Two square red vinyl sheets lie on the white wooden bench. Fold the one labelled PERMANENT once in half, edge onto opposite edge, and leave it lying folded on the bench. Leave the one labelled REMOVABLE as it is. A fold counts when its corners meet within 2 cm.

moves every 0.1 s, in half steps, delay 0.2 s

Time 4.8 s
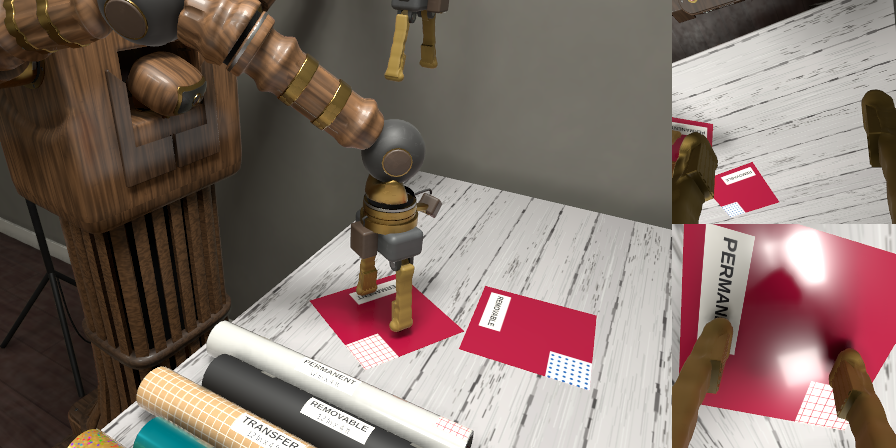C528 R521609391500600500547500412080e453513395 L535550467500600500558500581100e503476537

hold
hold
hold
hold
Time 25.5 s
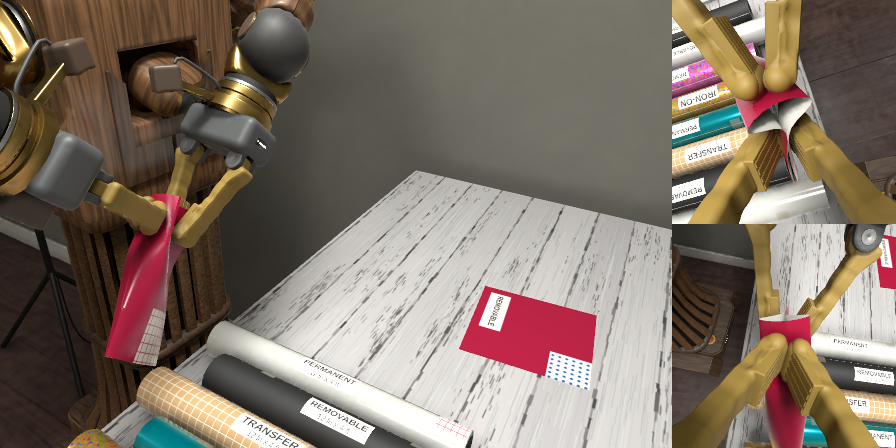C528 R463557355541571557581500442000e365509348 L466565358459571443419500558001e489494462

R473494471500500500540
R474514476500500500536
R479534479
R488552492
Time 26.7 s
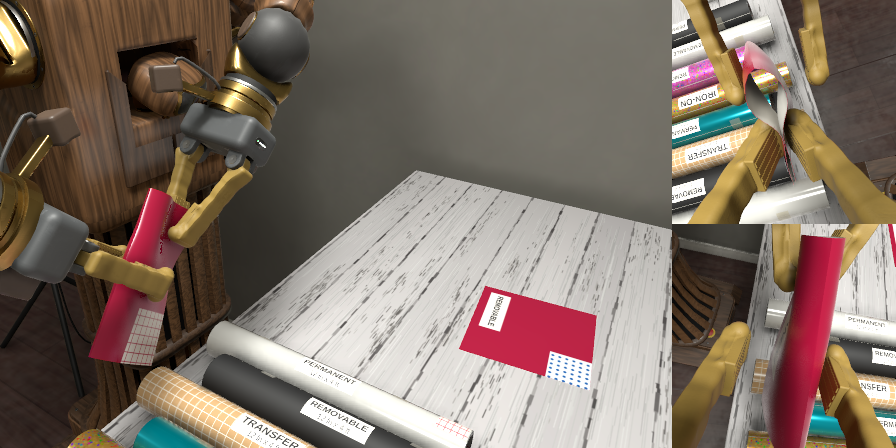C528 R461570351541571558582500442031e365513346 L466565358459571443419500558001e489494462

hold
hold
R495498503500500500480
hold
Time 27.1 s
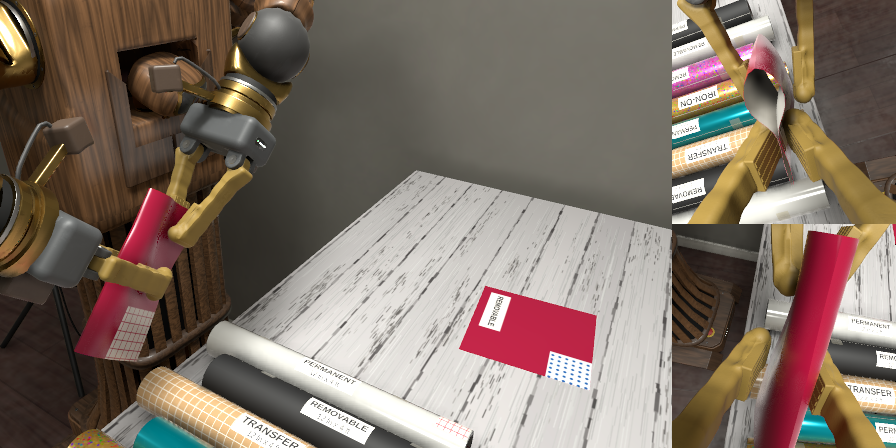C528 R461572352541571557581500442021e366514346 L466565358459571443419500558001e489494462

hold
hold
hold
hold
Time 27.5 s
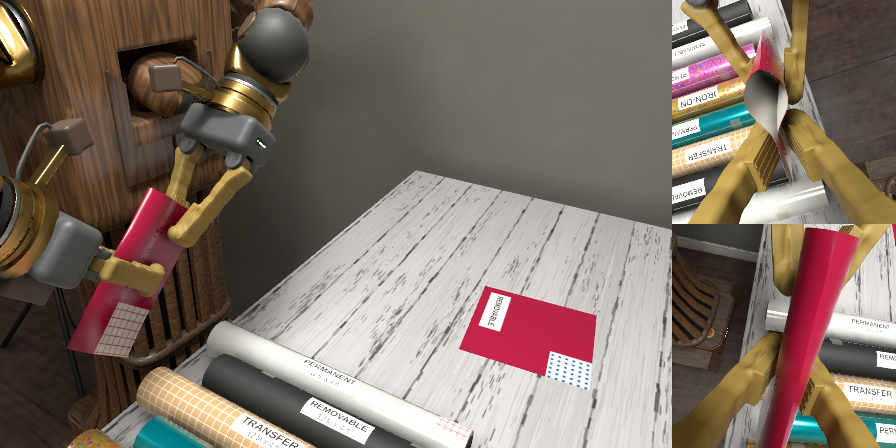C528 R461572352541571558581500442002e366514346 L466565358459571443419500558001e489494462

L497498503500500500540
L497498503500500500540
L497498503500500500540
L497498503500500500531
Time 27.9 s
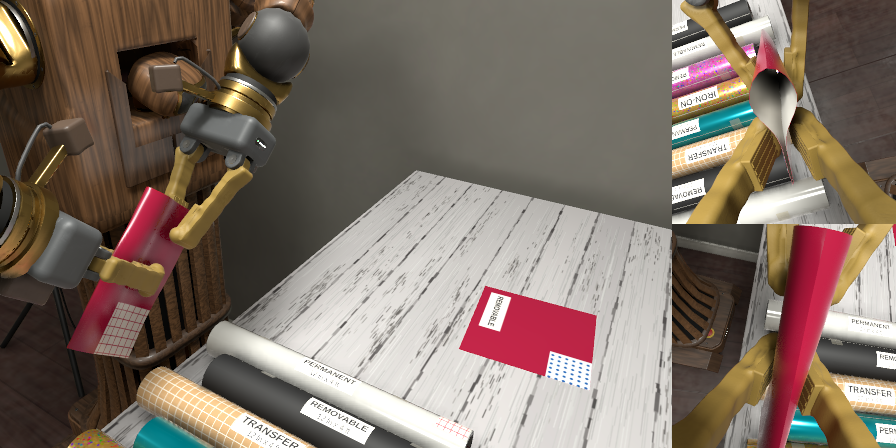C528 R461572352541571558581500442002e366514346 L466565358459571443419500558015e489495462

hold
hold
L502492509
L508480517
L518464530
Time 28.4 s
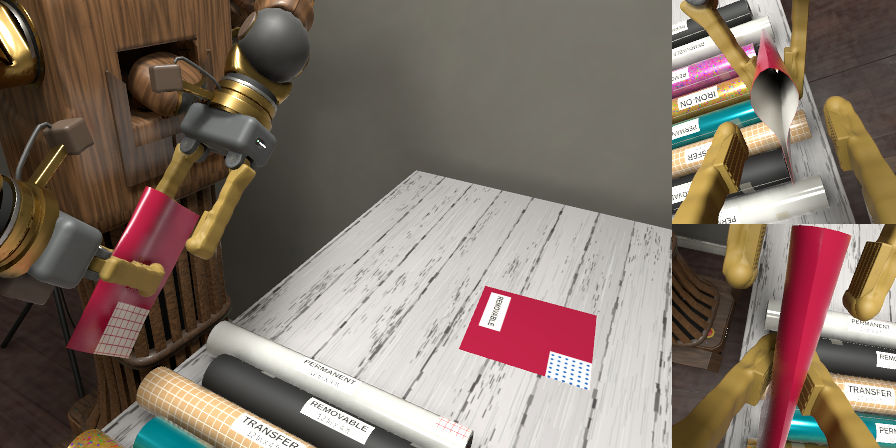C528 R461572352541571557581500442002e366514346 L466565358459571443419500558055e489494462

L527448543
R495498503509516513500 L528444548
R495498503523542534500e538490497 L523450542
R495498503539570558500 L514466529
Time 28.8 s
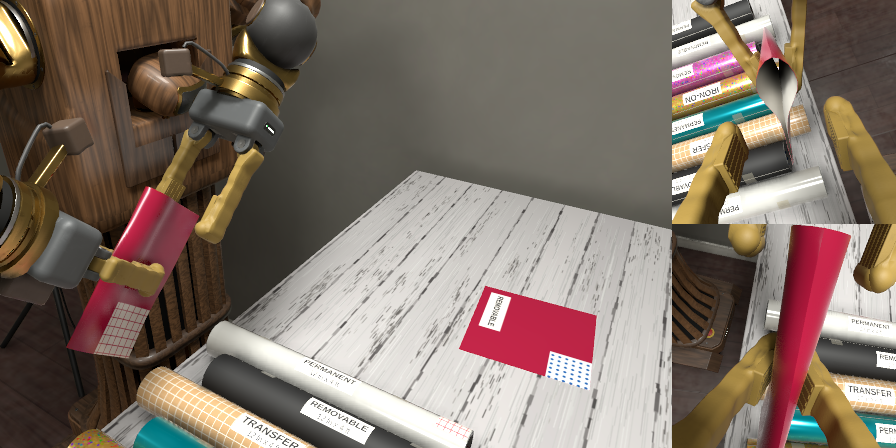C528 R461572352541571558581500442002e366514346 L469560363459571443419500558055e492489467

R495498503551590574500 L508480517
R495498503557600582500
R496496501560606587500
R496496501560606587500
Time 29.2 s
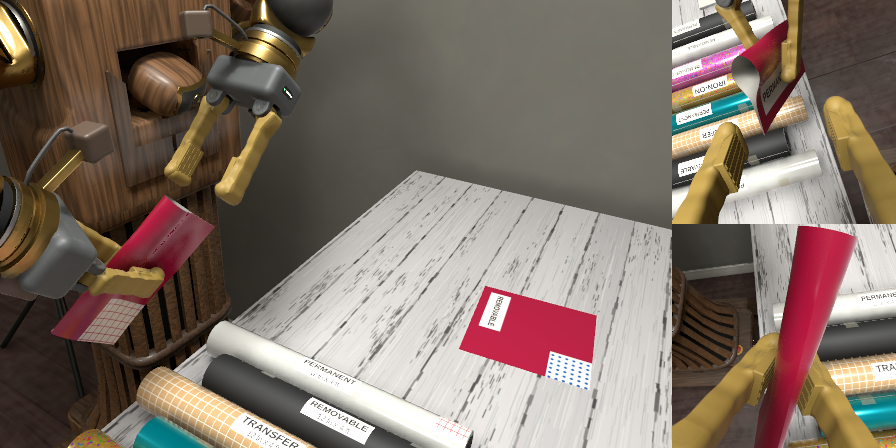C528 R461572352541571558551534421002e367510347 L472555367459571443419500558055e493486471

R494496500561608589500
R496498501562608587500
R496498501561608589500
R495498503561608589500
